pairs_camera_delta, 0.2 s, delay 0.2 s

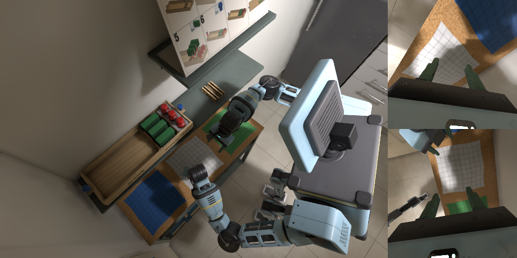R 105 81 1086, -24 55 80, -70 -67 26, 64. L -15 245 1156, -15 25 96, -95 -30 -7, 64. Base. Camera 1978, -4 -44 -90

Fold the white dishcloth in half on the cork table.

R: position x=-1 y=+32 z=+80 rotation rx=+2.8 ry=+2.7 rz=-1.0 | L: position x=-14 y=-1 z=+14 rotation rx=-9.8 ry=+5.7 rz=+10.2
